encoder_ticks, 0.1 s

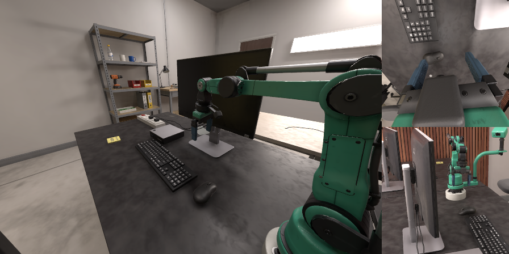R joints 8 11 91 -4 82 -11, 357 -66 219, 12 -9 -99, 4 -99 10, 76. Camera 66 275 424, 66 -65 -38, -70 -72 0
2145,2174,3085,2000,2983,1927,76

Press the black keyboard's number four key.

2099,2230,3206,1964,2929,1961,76
